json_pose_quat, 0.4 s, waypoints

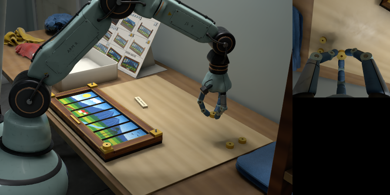R 500 -222 908, 0 0 -100, 14 99 0, 22, tips 0 -18 147, 17 10 146, -16 10 146. Base. Camera -397 -1140 1561, 51 75 -43, 83 -55 2
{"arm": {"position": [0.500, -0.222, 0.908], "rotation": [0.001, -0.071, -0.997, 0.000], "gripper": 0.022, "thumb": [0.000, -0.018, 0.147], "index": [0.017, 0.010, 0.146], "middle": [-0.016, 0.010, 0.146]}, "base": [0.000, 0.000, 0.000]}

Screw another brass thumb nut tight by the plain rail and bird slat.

{"arm": {"position": [0.411, -0.181, 0.915], "rotation": [0.004, 0.184, -0.983, 0.000], "gripper": 0.007, "thumb": [0.000, -0.011, 0.144], "index": [0.009, 0.005, 0.142], "middle": [-0.009, 0.005, 0.142]}}
